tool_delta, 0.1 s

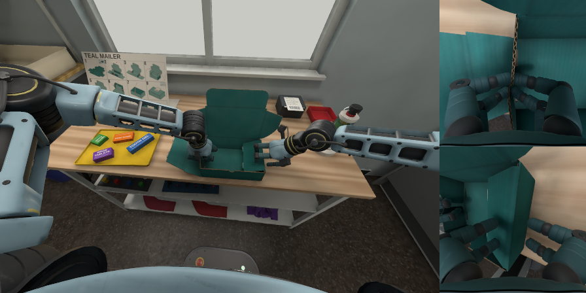R 155 465 320, -47 85 24, 88 48 5, 38, tips 19 -27 112, 19 27 112, -19 28 112, -19 -28 112. L -68 488 348, 2 97 23, 100 0 -10, 0, tips 19 6 108, 19 -7 108, -19 -11 126, -19 4 124. Base. Head 6 50. Camera 520, 0 77 64, 100 0 0

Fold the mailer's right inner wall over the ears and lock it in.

R506505506482512494499t500500500i500500501m500500500r500500501 L499500503500499500500t500493495i500513488m500507497r500493497 B500500500
